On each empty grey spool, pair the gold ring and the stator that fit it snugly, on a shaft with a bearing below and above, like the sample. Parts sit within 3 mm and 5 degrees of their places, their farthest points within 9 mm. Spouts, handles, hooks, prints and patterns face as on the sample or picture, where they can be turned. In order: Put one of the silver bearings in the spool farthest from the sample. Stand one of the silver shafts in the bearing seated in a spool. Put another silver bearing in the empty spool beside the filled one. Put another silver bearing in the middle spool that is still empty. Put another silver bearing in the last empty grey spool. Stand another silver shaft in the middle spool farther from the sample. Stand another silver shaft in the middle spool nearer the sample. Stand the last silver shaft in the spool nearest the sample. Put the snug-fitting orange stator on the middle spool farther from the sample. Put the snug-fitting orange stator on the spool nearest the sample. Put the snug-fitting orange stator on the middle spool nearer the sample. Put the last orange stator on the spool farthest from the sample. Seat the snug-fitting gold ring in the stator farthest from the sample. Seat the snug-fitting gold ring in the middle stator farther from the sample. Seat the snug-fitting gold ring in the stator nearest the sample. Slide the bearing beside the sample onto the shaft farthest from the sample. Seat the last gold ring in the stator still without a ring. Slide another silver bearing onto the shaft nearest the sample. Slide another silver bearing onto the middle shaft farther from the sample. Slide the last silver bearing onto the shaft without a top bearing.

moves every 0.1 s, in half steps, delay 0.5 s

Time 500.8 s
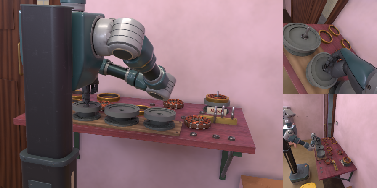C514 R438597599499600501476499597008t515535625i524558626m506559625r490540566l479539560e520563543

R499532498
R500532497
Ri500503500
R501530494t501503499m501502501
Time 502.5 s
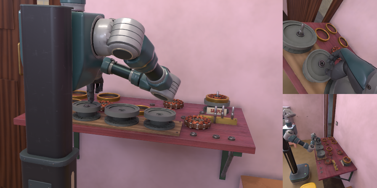C514 R449594596499600501483499599031t515525624i524571626m507571626r490540566l479539560e531562537

R609500468500520500500e569470418
R609500468500520500500
R607500466499520498500
R607500466499520498500
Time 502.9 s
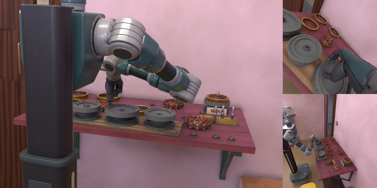C514 R472594589499600501497499600040t515519625i524575625m507575625r490540566l479539560e547560523

R609500468500518500500
R610500467500518500500
R609500465500520500500
R609500468500520497500
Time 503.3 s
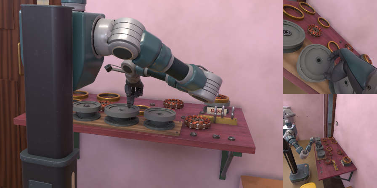C514 R495594583499600501511499599040t515519625i524575625m507575625r490540566l479539560e560553506

R609500468500520497500
R609502468500518500500
R609504468500518500500
R607510466500520500500
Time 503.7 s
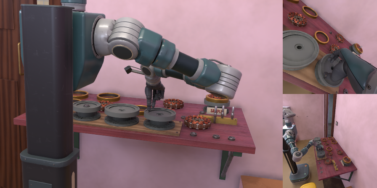C514 R518594576499600501524500597040t515519625i524575625m507575625r490540566l479539560e569543487

R607516466500520500500
R607520466500520497500
R606522468500518497500
R606522468500518500500
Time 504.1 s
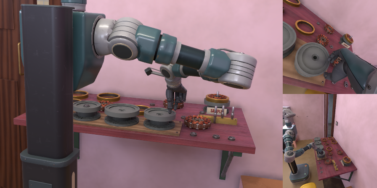C514 R540595570499600501537500593040t515519625i524575625m507575625r490540566l479539560e572531473

R605522466500518500500
R601520468500518500500
R594522469499518498500
R579522475502516499500
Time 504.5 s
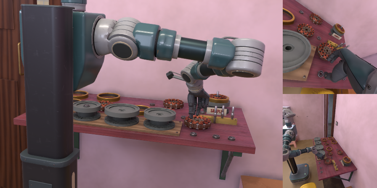C514 R563598564500600501550500587040t515519625i524575625m507575625r490540566l479539560e572522465

R560524480502512499500
R538520487
R520516493499504498500
R506508498
